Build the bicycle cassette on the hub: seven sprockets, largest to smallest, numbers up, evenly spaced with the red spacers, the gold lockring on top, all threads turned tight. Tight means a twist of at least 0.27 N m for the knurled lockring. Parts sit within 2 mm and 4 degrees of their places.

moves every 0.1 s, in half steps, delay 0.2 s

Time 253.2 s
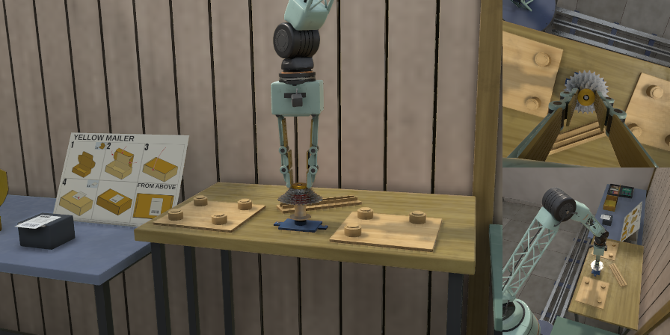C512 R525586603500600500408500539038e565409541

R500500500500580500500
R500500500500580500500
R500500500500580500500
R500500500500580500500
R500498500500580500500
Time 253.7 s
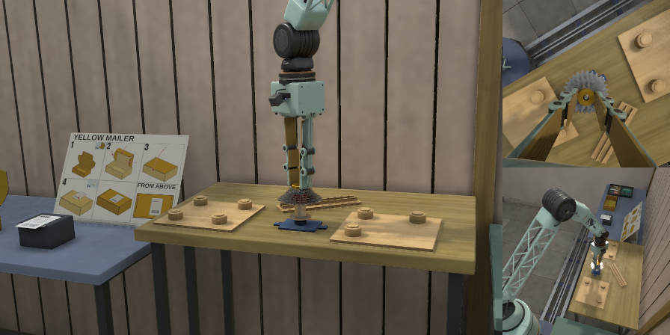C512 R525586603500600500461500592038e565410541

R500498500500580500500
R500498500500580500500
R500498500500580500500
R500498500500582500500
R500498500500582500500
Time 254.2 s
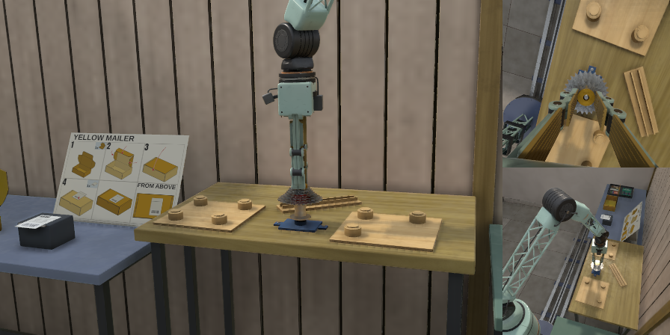C512 R525586603500600500535500594038e565410541

R500498500500580500500
R500498500500580500500
R500498500500580500500
R500498500500580500500
R500498500500580500500
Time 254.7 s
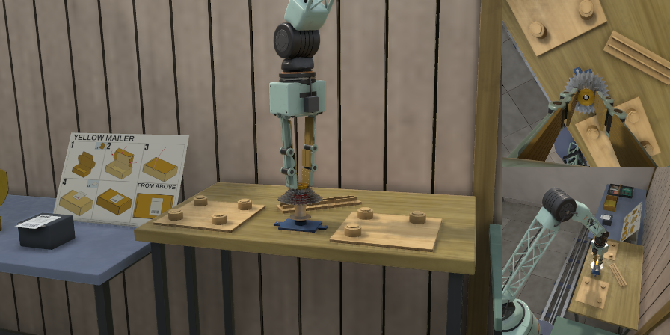C512 R525586603500600500587500549038e565410541

R500498500500580500500
R500498500500580500500
R500498500500580500500
R500498500500580500500
R500498500500580500500
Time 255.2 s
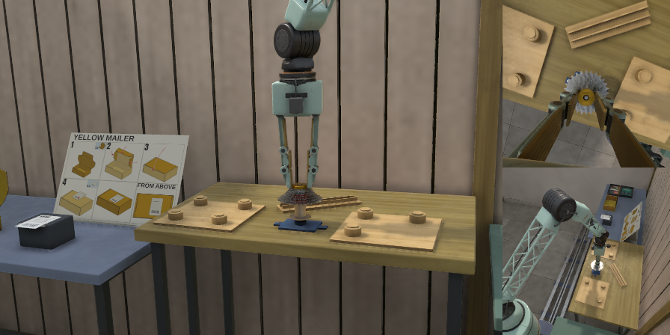C512 R525586603500600500597500475038e565410541

R500498500500582500500
R500498500500580500500
R500498500500552500500
R500498500500520500500
hold
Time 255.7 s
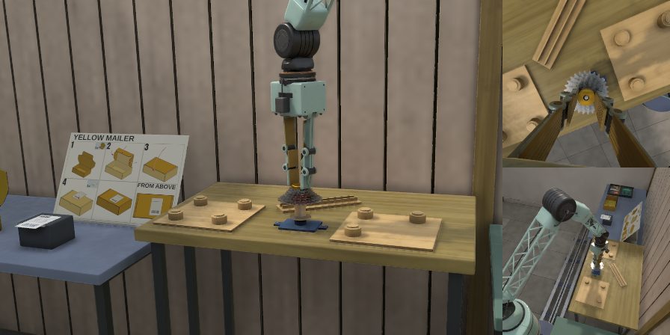C512 R525586603500600500555500417037e565410541

hold
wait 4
R500496500500540500500
R500496500500574500500
R500498500500572500500
R500498500500542500500
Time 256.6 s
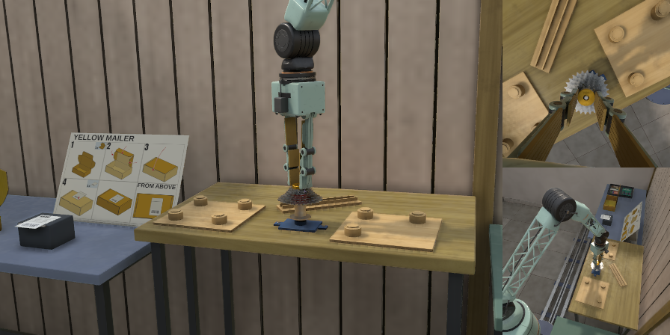C512 R525586603500600500546500411038e565410541

R500498500
hold
hold
R500498500500536500500
R500498500500572500500
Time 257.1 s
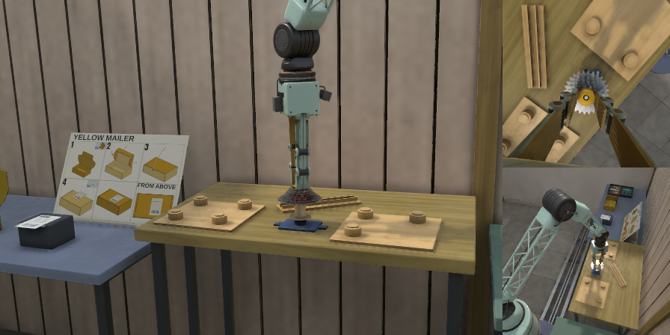C512 R525586603500600500515500401038e565410541

R500498500500572500500
R500498500500538500500
hold
hold
R500500500500504500514
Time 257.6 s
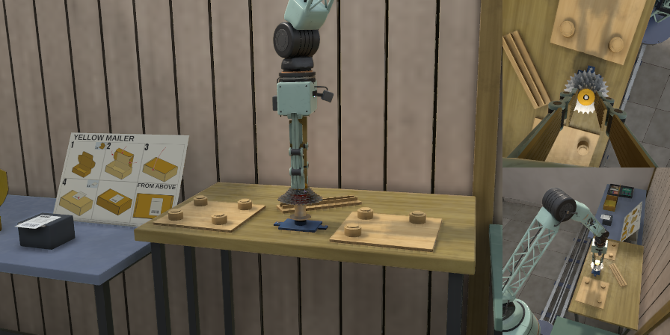C512 R525585603500600500474500403038e565410541

hold
hold
hold
hold
hold
R500498500
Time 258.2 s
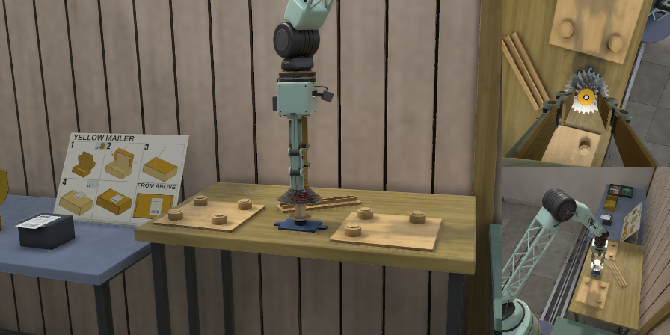C512 R525585604500600500473500404052e565410541

R500490500
R500476500500500500518
R500450500
R500428500
R500414498500500500500
